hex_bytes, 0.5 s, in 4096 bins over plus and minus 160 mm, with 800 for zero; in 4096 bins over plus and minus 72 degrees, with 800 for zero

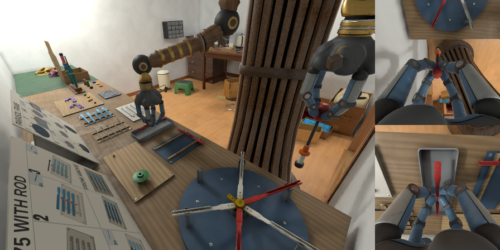R -199 434 740, 0 100 -1, -1 -1 -100, 16, tips 0 -18 178, 18 0 178, 0 17 178, -18 0 178. L 353 223 406, 0 100 0, -100 0 4, 19, tips 0 18 179, 19 0 178, 0 -20 179, -19 0 178. Base. Camera 484, -2 53 85, 100 5 0

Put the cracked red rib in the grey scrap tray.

8117FF97680E8007FEFFA8007E380C82E80E81B7FB8268177E17EA81D800800800800800800FB0800800800800800800800800800800800800800800800
